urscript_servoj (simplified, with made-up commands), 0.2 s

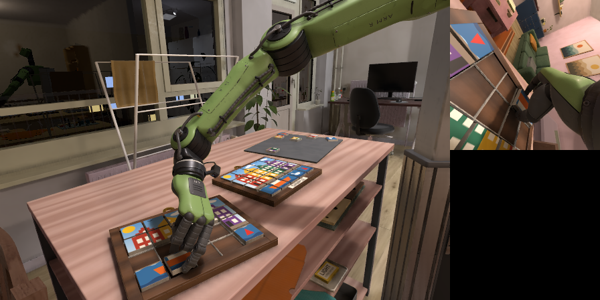R joints -42 69 47 49 21, 247 -678 34, 39 -36 -85, 76 64 8, 25, tips 15 19 124, 15 74 125, 6 45 63, -11 43 56. Torso joints 811. Base. Camera 601 -532 335, -95 -16 -29, -15 99 -5
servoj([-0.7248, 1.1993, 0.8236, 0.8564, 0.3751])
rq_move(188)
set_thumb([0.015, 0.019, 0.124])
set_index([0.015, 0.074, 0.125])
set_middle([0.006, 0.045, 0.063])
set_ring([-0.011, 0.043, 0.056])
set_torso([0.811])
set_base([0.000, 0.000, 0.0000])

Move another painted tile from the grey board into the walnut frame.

servoj([-0.7244, 1.1998, 0.8227, 0.8580, 0.3760])
rq_move(191)
